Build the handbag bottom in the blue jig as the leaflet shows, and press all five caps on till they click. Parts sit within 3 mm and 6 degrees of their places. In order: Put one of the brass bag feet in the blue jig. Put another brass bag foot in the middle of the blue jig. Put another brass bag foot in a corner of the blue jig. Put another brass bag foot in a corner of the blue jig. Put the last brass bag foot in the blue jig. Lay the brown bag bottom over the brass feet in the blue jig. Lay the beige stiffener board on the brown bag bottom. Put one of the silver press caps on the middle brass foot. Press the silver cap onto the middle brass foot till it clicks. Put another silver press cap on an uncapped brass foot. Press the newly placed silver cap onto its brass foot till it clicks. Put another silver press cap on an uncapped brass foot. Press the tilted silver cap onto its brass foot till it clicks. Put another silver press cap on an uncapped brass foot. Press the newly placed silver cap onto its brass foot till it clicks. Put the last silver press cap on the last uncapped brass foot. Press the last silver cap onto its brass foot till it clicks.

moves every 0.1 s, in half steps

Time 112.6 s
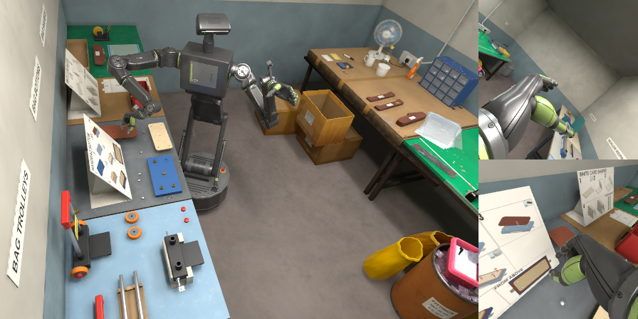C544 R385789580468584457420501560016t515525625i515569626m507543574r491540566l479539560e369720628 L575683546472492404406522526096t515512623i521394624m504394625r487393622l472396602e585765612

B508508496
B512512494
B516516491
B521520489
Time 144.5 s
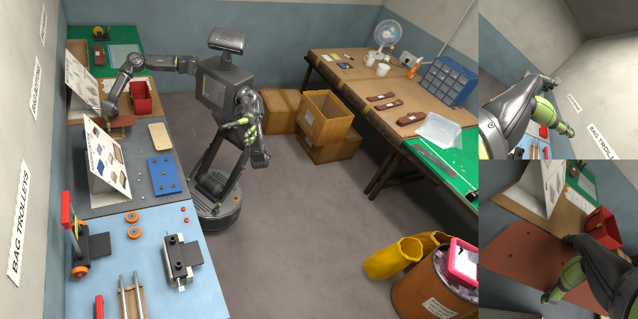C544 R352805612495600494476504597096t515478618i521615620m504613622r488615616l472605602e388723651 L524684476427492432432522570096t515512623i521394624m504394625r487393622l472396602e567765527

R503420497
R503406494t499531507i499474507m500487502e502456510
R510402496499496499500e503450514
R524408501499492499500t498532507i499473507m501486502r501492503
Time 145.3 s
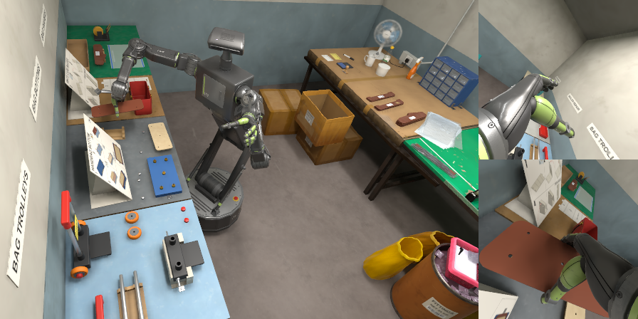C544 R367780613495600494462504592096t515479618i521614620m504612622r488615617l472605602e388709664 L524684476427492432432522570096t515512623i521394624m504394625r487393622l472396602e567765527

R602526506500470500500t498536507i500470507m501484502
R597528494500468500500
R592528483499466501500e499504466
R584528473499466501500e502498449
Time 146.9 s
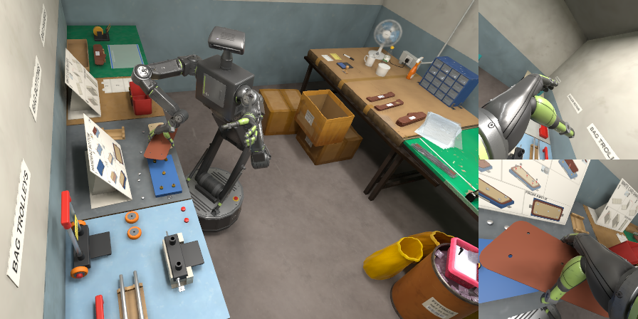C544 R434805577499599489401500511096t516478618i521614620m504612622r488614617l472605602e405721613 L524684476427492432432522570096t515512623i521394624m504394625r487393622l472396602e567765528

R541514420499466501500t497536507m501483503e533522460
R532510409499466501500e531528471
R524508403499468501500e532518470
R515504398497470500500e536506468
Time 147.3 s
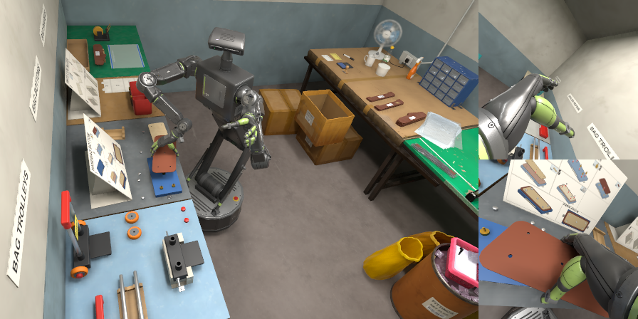C544 R442809557500599489401498485096t516478618i521614620m504612623r488614617l472605602e413725604 L524684476427492432432522570096t515512623i521394624m504394625r487393622l472396602e567765527

R511508405497472500500e532508472
R508518419499474501500e528534480
R505528443499482501500e517546491
R501532473497492500500
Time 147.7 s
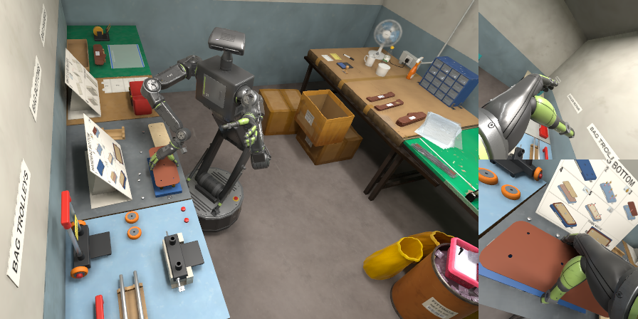C544 R444813539501599489406498467096t516478618i521614620m504612623r488614617l472605602e419731600 L524683476427492432432522570096t515512623i521394624m504394625r487393622l472396602e567765527

R499530496
hold
hold
hold
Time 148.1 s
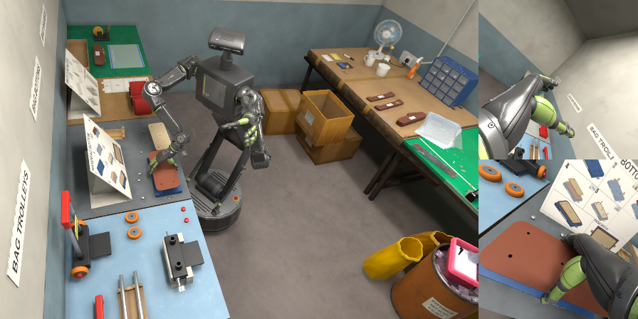C544 R444817538501599489406498466096t516478618i521614620m504612623r488614617l472605602e420734600 L524684476427492432432522570096t515512623i521394624m504394625r487393622l472396602e567765527

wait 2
Rm501482502r501489504
hold
R500504503496500499500
R500508503493500499500
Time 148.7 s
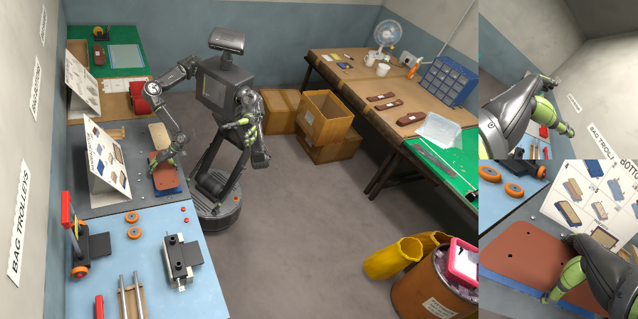C544 R444817538502599487406497467096t516478618i521614620m504612623r488614617l472605602e419734600 L524684476427492432432522570096t515512623i521394624m504394625r487393622l472396602e567765527

R500510503493500499500
R499508501493500499500
hold
hold
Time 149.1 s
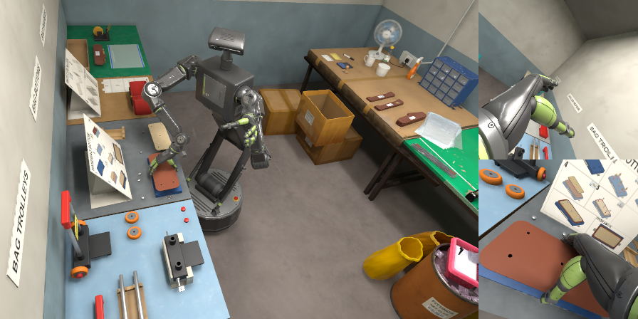C544 R444819537503599483406497466096t516478618i521614620m504612623r488614617l472605602e419736601 L524684476427492432432522570096t515512623i521394624m504394625r487393622l472396602e567765527

Rr501488504
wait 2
R500502503
R500504503
R500506503501500501500
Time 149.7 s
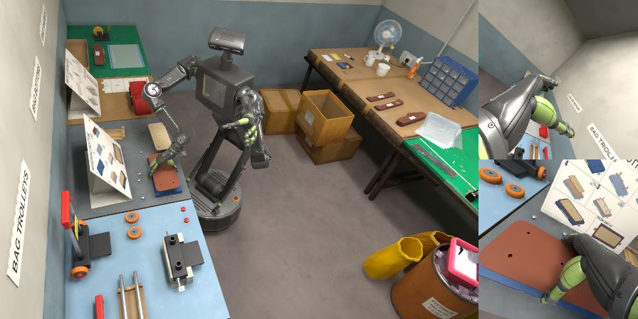C544 R444820537503599483406497467096t516478618i521614620m504612623r488614617l472605602e419736601 L524684476427492432432522570096t515512623i521394624m504394625r487393622l472396602e567765527

R500506503
R500506503
R500506503
hold
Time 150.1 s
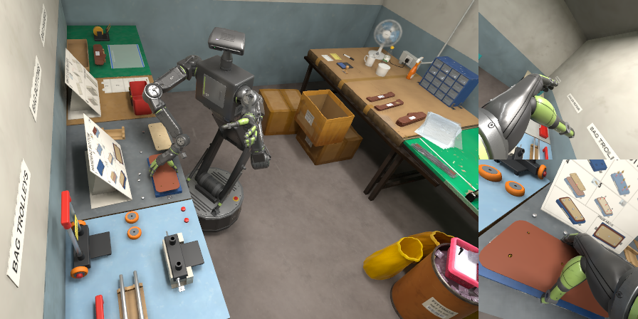C544 R444822537502599484406496467096t516478618i521614620m504612622r488614617l472605602e420737600 L524684476427492432432522570096t515512623i521394624m504394625r487393622l472396602e567765527

hold
hold
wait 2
Rt498520506i500485505m501490502r500494502
Rt500499500i500500501m500500501r500500501
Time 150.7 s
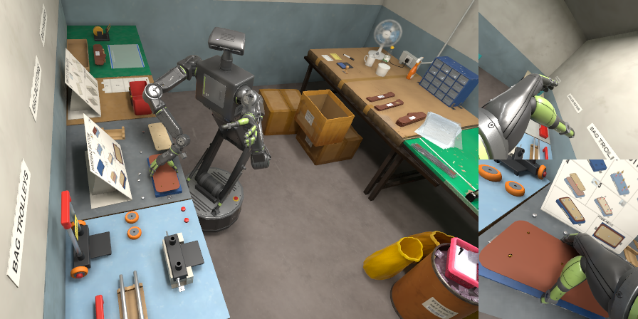C544 R444822537501599484406496467096t516478618i521614620m504612622r488614617l472605602e420737600 L524684476427492432432522570096t515512623i521394624m504394625r487393622l472396602e567765527

Rt500498499i500502499m500502499r500502499l500502498
Rt501496497i500503497m500504497r500504497l500504497
Rt499493495i500508492m500510491r500509492l500513490
Rt502490491i500510490m500512489
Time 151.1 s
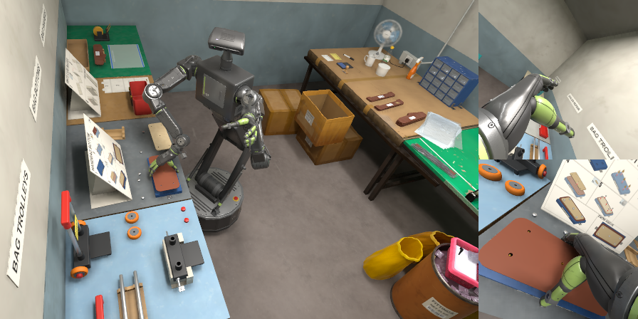C544 R444822537502599484406496467096t517473615i521619616m504617619r488619614l473608600e420738600 L524684476427492432432522570096t515512623i521394624m504394625r487393622l472396602e567765527

Rt497494494i500507493m500509492r500507495
Rt498499499i500502499m500503498r500502498l499505496
Ri500499502l499505495
Rt500502502l499504496
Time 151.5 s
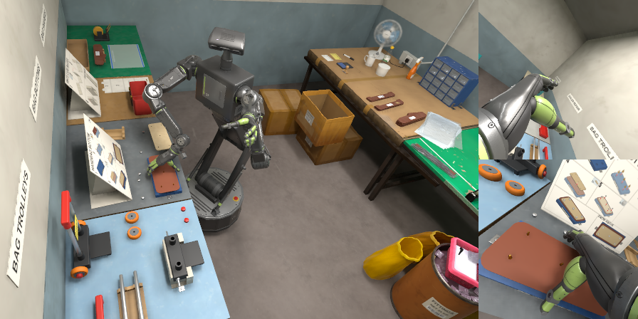C544 R444822537502599484406496467096t515468611i521626611m504626612r488625609l471619591e420737600 L524684476427492432432522570096t515512623i521394624m504394625r487393622l472396602e567765527

hold
hold
R497476506
R492452511
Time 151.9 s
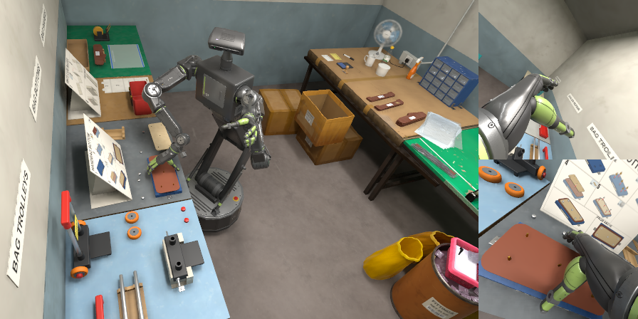C544 R443819538502599484406496467096t515469612i521625612m504625613r488625609l471621588e419736601 L524684476427492432432522570096t515512623i521394624m504394625r487393622l472396602e567765527

R472438523494508500500
R450434538490516499500
R432438548489518497500
R422446552487518499500
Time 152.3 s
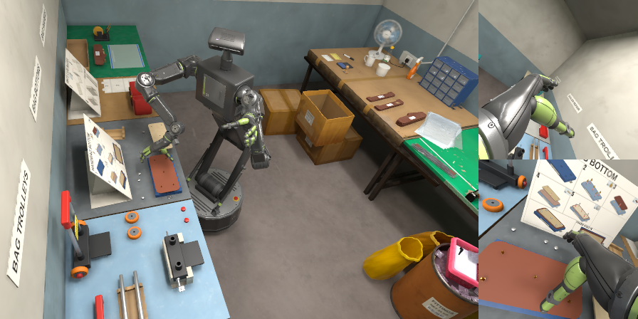C544 R432806546501597476403495477096t515469612i521625612m504625613r488625609l471621588e409727608 L524684476427492432432522570096t515512623i521394624m504394625r487393622l472396602e567765527

R418452554487518499500
R416454555487520499500
R416456555487522499500
R416458558487522499500
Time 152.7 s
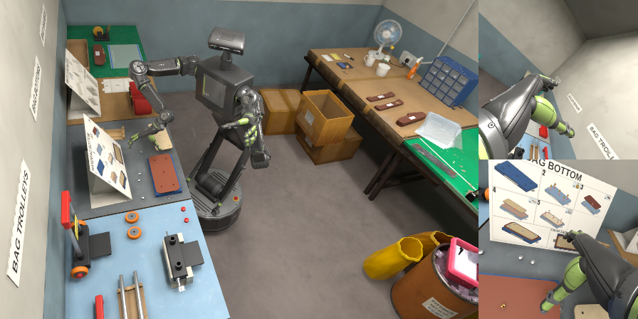C544 R413796557497594467400494493096t515469612i521625612m504625613r488625609l471621588e397721625 L524684476427492432432522570096t515512623i521394624m504394625r487393622l472396602e567765527

R416458558486522500500
R416460558486522500500
R415462560486522500500
R416464561486522500500
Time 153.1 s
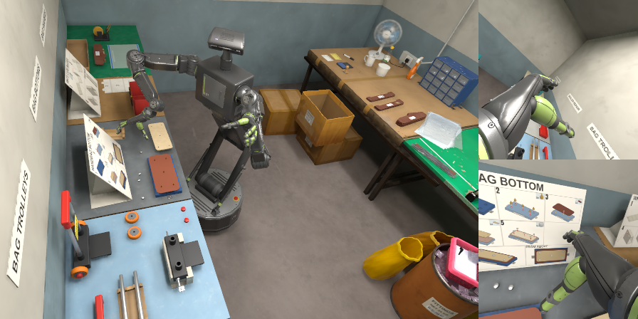C544 R395787569491590458401495510096t515469612i521625612m504625613r488625609l471621588e390717645 L524684476427492432432522570096t515512623i521394624m504394625r487393622l472396602e567765527

R416466561484522499500
R416466561484522499500
R415466560487520499500e499488588
R415464554489520500500e503490578
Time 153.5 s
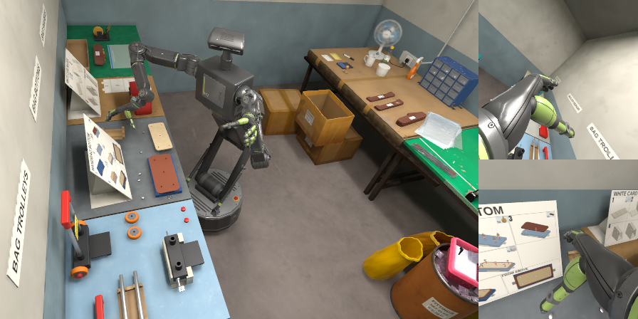C544 R376780582485585450403498526096t515469612i521625612m504625613r488625609l471621588e388715666 L524684476427492432432522570096t515512623i521394624m504394625r487393622l472396602e567765527

R412462546487520499500
R410462536486522500500
R411464514492514500500
R419466495
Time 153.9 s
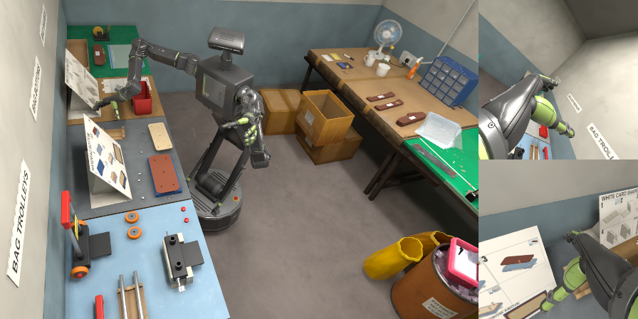C544 R356772587479582446407501537096t515469612i521625612m504625613r488625609l471621588e389715677 L524683476427492432432522570096t515512623i521394624m504394625r487393622l472396602e567765527

R438472487
R459478488
R480488495499502501500
hold
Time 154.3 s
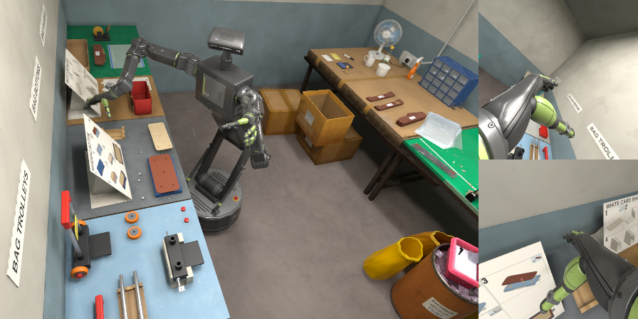C544 R348769585478581446407501538096t515469612i521625612m504625613r488625609l471621588e389714676 L524684476427492432432522570096t515512623i521394624m504394625r487393622l472396602e567765527

hold
R503498503
hold
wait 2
R503498500
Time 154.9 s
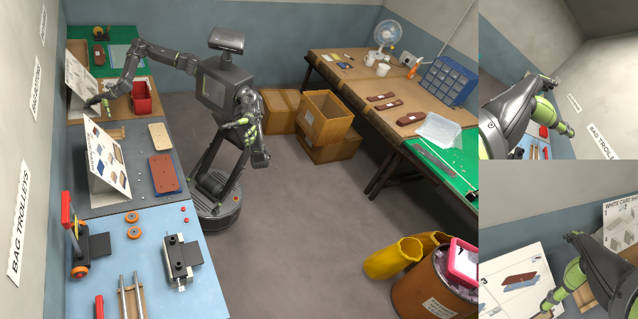C544 R348769585478581446408501538096t515469612i521625612m504625613r488625609l471621588e389714676 L524684476427492432432522570096t515512623i521394624m504394625r487393622l472396602e567765527

hold
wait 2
Lt500501500i500498500
Lt500507497i500492496m500495498r500498499
Lt498515492i500486492m500487492r500491495l500495497
